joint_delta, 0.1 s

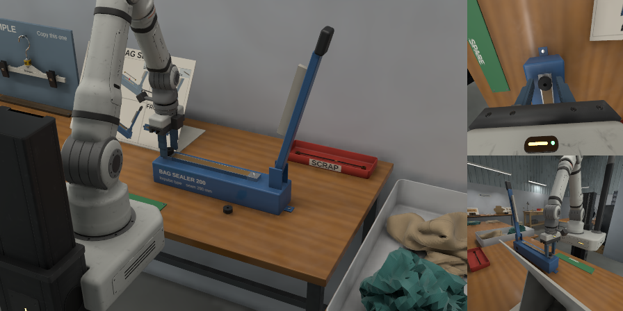R joints -8 27 126 -1 28 102, 471 59 898, -1 -1 -100, 100 -6 -1, 42. Torso joints 521. Base. Camera -928 -828 1803, 78 38 -49, 43 -90 -1

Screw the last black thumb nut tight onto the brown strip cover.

R500492499500508485501 B500500500
